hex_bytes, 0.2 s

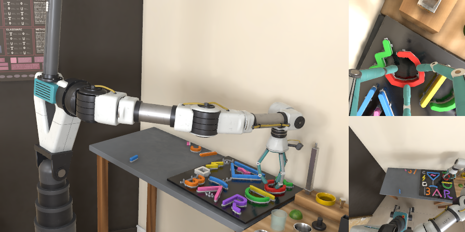R 428 792 1550, 2 100 2, -74 3 -68, 46, tips 0 -29 199, 27 14 197, -24 14 197. Base. Camera 833, 2 32 95, 100 -5 0

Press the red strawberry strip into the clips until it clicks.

8028007F5800800800BDE80081F8007F780280C8057F880E800800800
